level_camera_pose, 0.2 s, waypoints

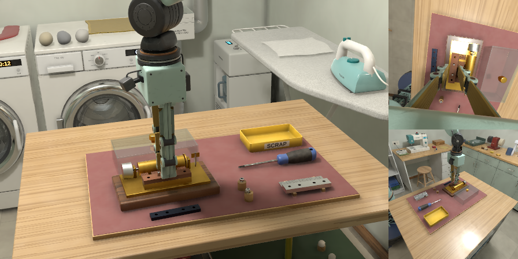R -83 557 1055, 0 100 0, -28 0 96, 34. Camera 652, -1 41 91, 100 3 0
R479639514500600500472500596034

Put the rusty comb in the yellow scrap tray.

R479642514500600500472500596034
